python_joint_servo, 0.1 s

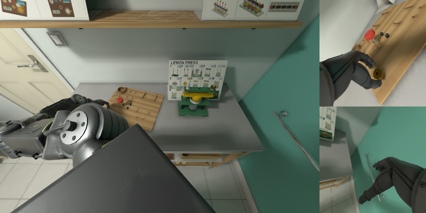R joints 132 57 -118 114 -97 67 -122, 520 -229 406, 0 0 -100, 100 0 0, 81, tips 13 -10 103, 18 89 104, 3 90 105, -11 90 102, -24 88 86. L joints 113 139 -131 78 113 -38 -61, 109 660 39, 0 -1 -100, -96 -27 0, 42, tips 13 -12 104, 20 -66 105, 5 -66 105, -8 -33 55, -18 -33 50. Torso joints 819. Base. Head 48 52. Camera 101 57 663, 41 46 -79, 74 -67 0
right.servo_j([2.305, 0.994, -2.059, 1.992, -1.701, 1.174, -2.130])
right.gripper.move(0.081)
right.move_thumb(0.013, -0.010, 0.103)
right.move_index(0.018, 0.089, 0.104)
right.move_middle(0.003, 0.090, 0.105)
right.move_ring(-0.011, 0.090, 0.102)
right.move_little(-0.024, 0.088, 0.086)
left.servo_j([1.981, 2.434, -2.279, 1.354, 1.966, -0.659, -1.063])
left.gripper.move(0.042)
left.move_thumb(0.013, -0.012, 0.104)
left.move_index(0.020, -0.066, 0.105)
left.move_middle(0.005, -0.066, 0.105)
left.move_ring(-0.008, -0.033, 0.055)
left.move_little(-0.018, -0.033, 0.050)
torso.move(0.819)
base.move(0.000, 0.000, 0.000)
head.move(0.838, 0.908)

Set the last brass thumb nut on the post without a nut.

left.servo_j([2.017, 2.436, -2.305, 1.324, 1.963, -0.656, -1.087])
left.gripper.move(0.030)
left.move_thumb(0.013, -0.020, 0.104)
left.move_index(0.020, -0.058, 0.105)
left.move_middle(0.005, -0.058, 0.105)
left.move_little(-0.017, -0.033, 0.049)
